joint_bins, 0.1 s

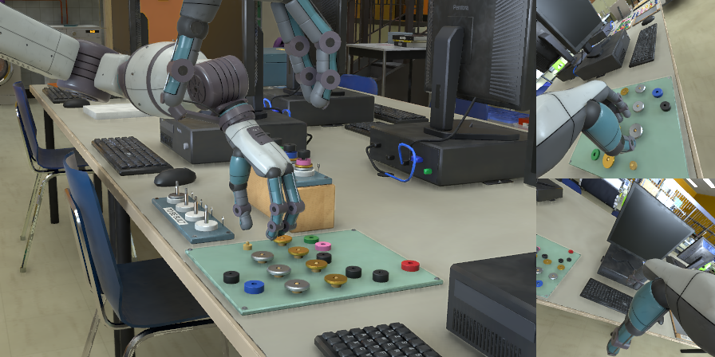R joints 83 90 -39 129 75 -72 41, 585 -420 342, 0 0 -100, 100 0 0, 119, tips 21 -14 152, 30 130 154, 6 130 155. L joints 87 42 -72 110 56 -58 17, 687 21 66, 0 1 -100, -65 76 1, 42, tips 21 -27 153, 33 -89 155, 9 -89 155. Torso joints 406. Base. Camera 459 -1159 428, 19 95 -23, 98 -20 1

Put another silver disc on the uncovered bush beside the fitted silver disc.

128 128 128 128 128 128 128 255 128 128 128 128 128 128 128 128 128 127 127 128 127 126 129 128 91 128 128 128 128 128 128 128 128 128 128 128 128 128
